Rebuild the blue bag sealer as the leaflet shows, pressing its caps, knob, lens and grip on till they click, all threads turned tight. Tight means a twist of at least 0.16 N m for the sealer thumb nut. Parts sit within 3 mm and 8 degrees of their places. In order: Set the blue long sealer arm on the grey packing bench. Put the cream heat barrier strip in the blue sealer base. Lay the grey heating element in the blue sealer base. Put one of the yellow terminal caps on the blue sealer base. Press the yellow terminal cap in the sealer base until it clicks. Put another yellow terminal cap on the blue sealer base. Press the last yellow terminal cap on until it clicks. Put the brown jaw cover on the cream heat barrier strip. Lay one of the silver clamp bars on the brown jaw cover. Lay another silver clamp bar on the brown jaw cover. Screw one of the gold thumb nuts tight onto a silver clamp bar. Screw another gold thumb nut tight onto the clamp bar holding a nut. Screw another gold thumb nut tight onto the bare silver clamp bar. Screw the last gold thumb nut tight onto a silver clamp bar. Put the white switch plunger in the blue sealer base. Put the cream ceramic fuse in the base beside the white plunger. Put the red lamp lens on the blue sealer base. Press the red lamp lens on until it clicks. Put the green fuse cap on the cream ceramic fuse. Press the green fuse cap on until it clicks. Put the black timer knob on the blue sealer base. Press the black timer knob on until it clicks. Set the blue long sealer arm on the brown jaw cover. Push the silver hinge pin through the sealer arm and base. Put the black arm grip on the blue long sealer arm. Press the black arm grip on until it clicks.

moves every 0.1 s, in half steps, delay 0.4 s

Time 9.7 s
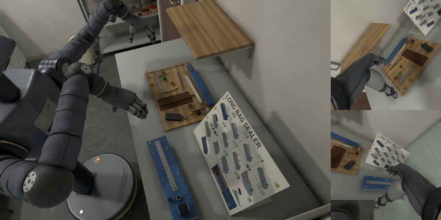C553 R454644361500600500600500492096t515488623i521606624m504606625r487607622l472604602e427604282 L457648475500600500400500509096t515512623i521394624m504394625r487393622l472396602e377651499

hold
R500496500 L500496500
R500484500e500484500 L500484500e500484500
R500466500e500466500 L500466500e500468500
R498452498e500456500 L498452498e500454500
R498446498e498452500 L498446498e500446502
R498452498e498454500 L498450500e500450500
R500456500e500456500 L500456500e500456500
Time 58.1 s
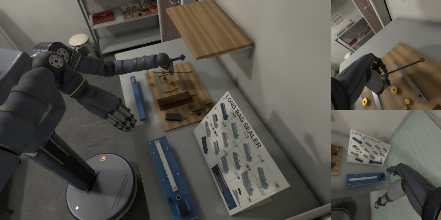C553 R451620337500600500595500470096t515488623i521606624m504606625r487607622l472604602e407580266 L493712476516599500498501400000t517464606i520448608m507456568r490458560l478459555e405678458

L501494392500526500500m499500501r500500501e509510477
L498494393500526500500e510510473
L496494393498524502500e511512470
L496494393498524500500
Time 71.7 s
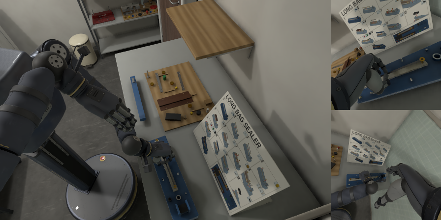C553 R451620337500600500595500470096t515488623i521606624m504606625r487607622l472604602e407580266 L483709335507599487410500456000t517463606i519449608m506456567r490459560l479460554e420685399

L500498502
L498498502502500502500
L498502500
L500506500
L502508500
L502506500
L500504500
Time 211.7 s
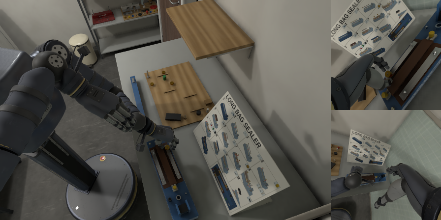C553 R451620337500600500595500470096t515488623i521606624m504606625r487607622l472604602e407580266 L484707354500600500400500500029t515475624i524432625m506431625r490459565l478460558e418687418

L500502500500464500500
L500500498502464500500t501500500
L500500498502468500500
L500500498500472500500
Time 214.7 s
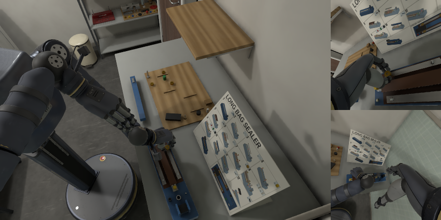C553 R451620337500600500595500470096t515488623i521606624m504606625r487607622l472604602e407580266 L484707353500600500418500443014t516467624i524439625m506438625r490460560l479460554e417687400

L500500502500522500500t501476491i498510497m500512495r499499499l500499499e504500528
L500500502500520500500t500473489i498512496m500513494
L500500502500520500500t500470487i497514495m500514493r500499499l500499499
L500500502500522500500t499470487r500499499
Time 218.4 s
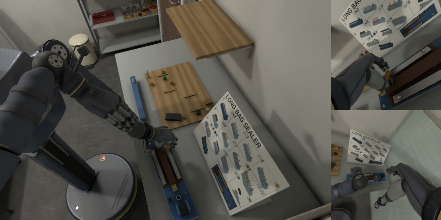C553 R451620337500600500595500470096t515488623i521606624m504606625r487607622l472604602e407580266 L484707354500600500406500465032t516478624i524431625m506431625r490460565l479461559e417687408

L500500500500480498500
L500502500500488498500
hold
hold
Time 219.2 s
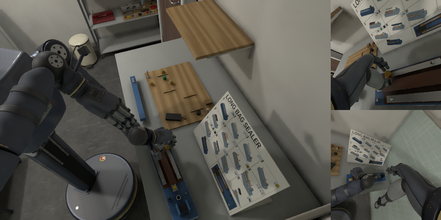C553 R450620337500600500595500470096t515488623i521606624m504606625r487607622l472604602e407580266 L484707353500600500418500443029t515475624i524431625m506431625r490460566l479461560e418686400

Li500505500m500505500
L502502500t500495500i500505500m500505500
Li500505500m500501500
Lt500495500
Lt501493498i499504499m500504498
Lt502481493i498509496m500511495r500500498l500500498
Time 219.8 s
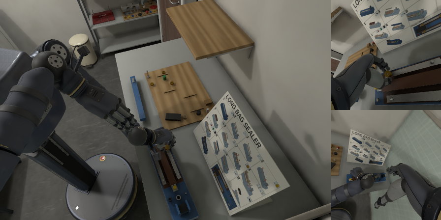C553 R450620337500600500595500470096t515488623i521606624m504606625r487607622l472604602e407580266 L484707353500600500418500443020t515471624i524436626m506436626r490460566l479461560e418686400

L500500500500504500500t503471487i497515494m499516493r500500497l501500497
L500500502500512502500t503476490i498513495m499513494r500500497
L498500502500516500500i498512496m499513495r500500497l501499497
L498500502500518500500t502476491m500512495r500500497
L500498502500518500500t500476491r500500497l500500498
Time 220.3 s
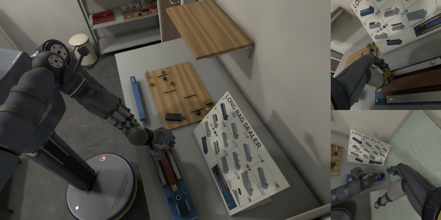C553 R451620337500600500595500470096t515488623i521606624m504606625r487607622l472604602e407580266 L484707353500600500418500443014t515468624i524439625m507438625r490460565l478461558e418686401

L500500502500518500500t500475490i497514495m500512495r500500497l500500498
L500500502500518500500t500471488i497516494m499514494l500500498
L500500502500518500500t500468485i497517493m499515493r500499498l500499498
L500500502500518500500t499467484i497518492m500515492r500499498l500499498
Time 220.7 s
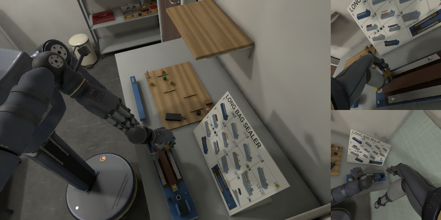C553 R451620337500600500595500470096t515488623i521606624m504606625r487607622l472604602e407580266 L484707353500600500412500453013t517467624i524439625m506439625r490460561l479460555e418687404

L500500502500518500500m500515493
L499500504498518502500r499499499l500499499
L500498502498520502500
L499500504500520500500t496468484r499499499
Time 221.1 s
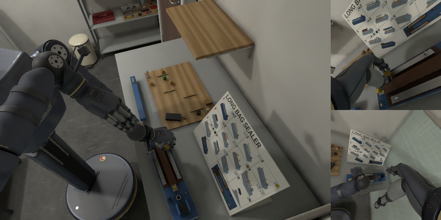C553 R451620337500600500595500470096t515488623i521606624m504606625r487607622l472604602e407580266 L484707353500600501406500465013t519467624i524439625m505440625r490459558l479460552e417687408

L499498504500518500500
L499498504500518500500t493468485m501513494r500498499
L501500504500518500500
L502500502500518500500
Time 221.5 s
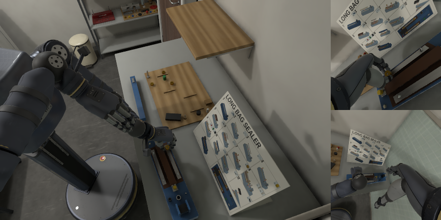C553 R451620337500600500595500470096t515488623i521606624m504606625r487607622l472604602e407580266 L484707354500600500402500478012t521467624i523438625m505441624r490458557l478459551e417688412

L500498502500518500500t491468484i497520492
L500498502500520500500e507494526
L502498502500520500500t490468484
L502498502500520500500
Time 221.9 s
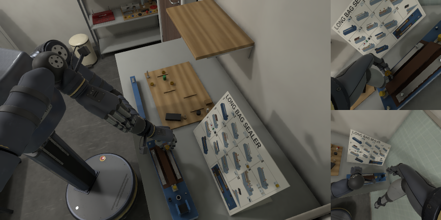C553 R451620337500600500595500470096t515488623i521606624m504606625r487607622l472604602e407580266 L484708354500600500400500491012t521466624i523438625m506441625r490457556l478458551e418687416

L502498502500520500500t489468484
L500498500498516500500
Lt499469486m499512494
Lt513480491m499512493
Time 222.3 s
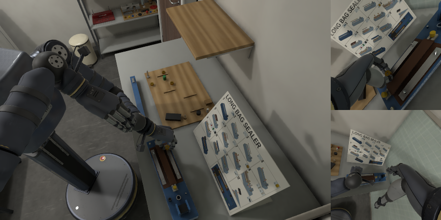C553 R451620337500600500595500470096t515488623i521606624m504606625r487607622l472604602e407580266 L484707354500600501400500504013t521467624i522437625m506441625r490457556l478458551e419686420

Lt512486494i498518493m499513493
Lm498515493
Lt511486493i498518493
Lm498517491
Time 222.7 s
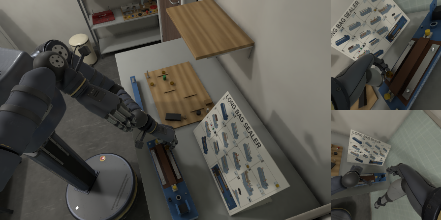C553 R451621337500600500595500470096t515488623i521606624m504606625r487607622l472604602e407580266 L485708354500600500401500513000t506448616i522442624m506443624r490457556l478458551e419686422

Lt511485493i496519493m502518491
hold
L489492496t510488494i497516493m505516492r500501501
L489478496t508503501i500505497m505507495r500502503l501502502
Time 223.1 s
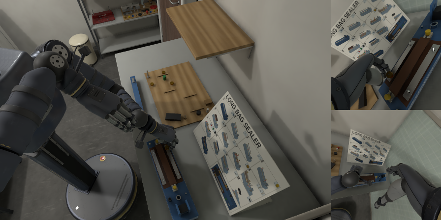C553 R451620337500600500595500470096t515488623i521606624m504606625r487607622l472604602e407580266 L485707355501600500401501512000t507447616i524443625m502442625r490457556l478458551e419686422

L489472496t506521506i501492499m504494499r500501505l500501504
Lt504528506i501487500m503488500r500501506l500501505
L496494499500496500500m501487502r500501504l500501504
L502500500500490500500m502493501r500500502l500500502
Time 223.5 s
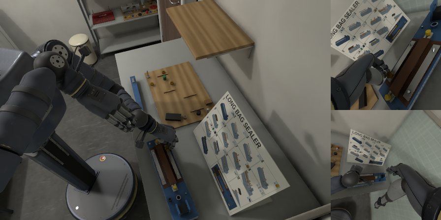C553 R451621337500600500595500470096t515488623i521606624m504606625r487607622l472604602e407580266 L485707355500600500401500512000t509448618i523443626m501443626r490457556l478459551e420685422

L502500500500484500500r500500502l501500502
L500500498500478500500m501499500r500500502
L498500498502470500500r500500502
L498500498502466500500l500500501
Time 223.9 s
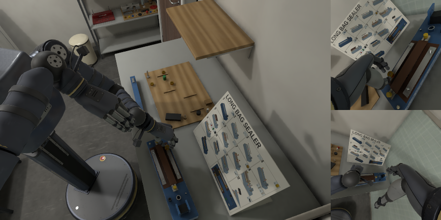C553 R450620337500600500595500470096t515488623i521606624m504606625r487607622l472604602e407580266 L484703354500600500401500511027t515474624i524432625m505432625r490459562l478461557e420685421

L498500498500464500500r500501501
L500500498500464500500r500501501
L502500500500462500500l500501501
L500498500500462500500
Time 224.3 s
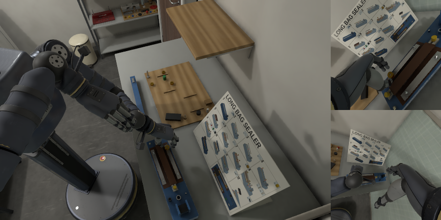C553 R451620337500600500595500470096t515488623i521606624m504606625r487607622l472604602e407580266 L484703354500600500400500496031t515476624i524431625m507431625r490459564l479460558e419686417

L498498498500466500500e505494466
L498500498500470500500l501500500
L500500500502474500500
L500500500500480500500
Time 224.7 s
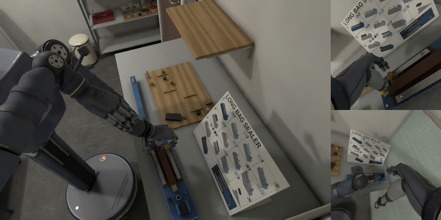C553 R451620337500600500595500470096t515488623i521606624m504606625r487607622l472604602e407580266 L484704354500600500405500469031t515476624i524431625m507431625r490460566l478461559e419687408

L500500500500488500500
L498500500500494500500
hold
L500500500
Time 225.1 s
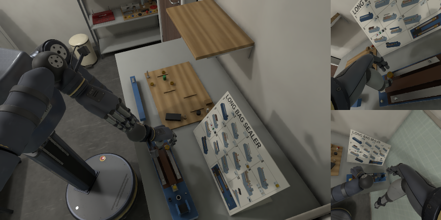C553 R451620337500600500595500470096t515488623i521606624m504606625r487607622l472604602e407580266 L484703353500600500416500446031t515476624i524431625m507431625r490460566l479461560e419686401

hold
hold
L500510500
L500520500
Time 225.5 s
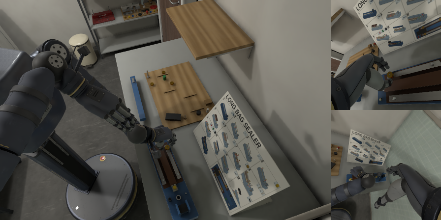C553 R451620337500600500595500470096t515488623i521606624m504606625r487607622l472604602e407580266 L484703353500600500418500443031t515476624i524431625m507431625r490460566l479461560e419685400

L500522500
L500514500
hold
L500502500
hold
Lt500499501
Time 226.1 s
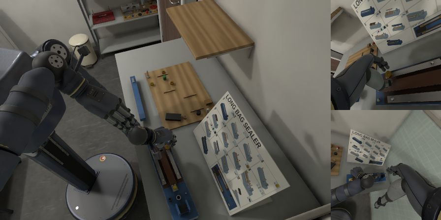C553 R451620337500600500595500470096t515488623i521606624m504606625r487607622l472604602e407580266 L484707353500600500418500443031t515476624i524431625m507431625r490460566l479461560e418686400

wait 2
Lt500495500i500503500m500504500
Lt500493500i500504500m500505500
Li499504500m500505500
Lt500494499i500504500m500505500
Lt500493499i500504500m500501499
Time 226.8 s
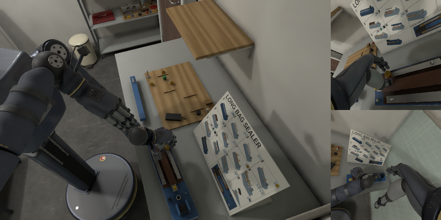C553 R450620337500600500595500470096t515488623i521606624m504606625r487607622l472604602e407580266 L484707353500600500418500443029t515475625i524431625m507431625r490460566l479461560e418686400

Li500504500m500500499
Lt500501500i500504500
Lt500498499i499500500m500501500
Lt501486496i499505498m499506498r500500499l500500499
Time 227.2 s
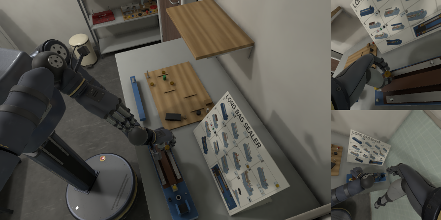C553 R451620337500600500595500470096t515488623i521606624m504606625r487607622l472604602e407580266 L484707353500600500418500443018t515469625i524436625m507436626r490460566l479461560e418686400

Lt502477492i498510496m499511496r500500497l500500497
Lt502480493i499509497m499509497l501500497
Lt503478492i498510497m500509497r500500497
Lt503478491m500509496r500500497l501499497
Lt502477491
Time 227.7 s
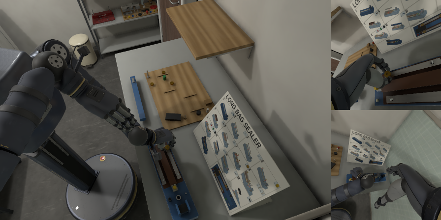C553 R451620337500600500595500470096t515488623i521606624m504606625r487607622l472604602e407580266 L484707353500600500418500443015t515468624i524439625m506437625r490460565l479461559e418686400

Lt503475490i498511496m500510495r500500497l500500498
L502500500500502500500t503471488i498514495m500513495r500499497l500500498
L502500502500508500500t504470486i498515494m500513494l500500498
L500500502500516500500r500499498l500499498
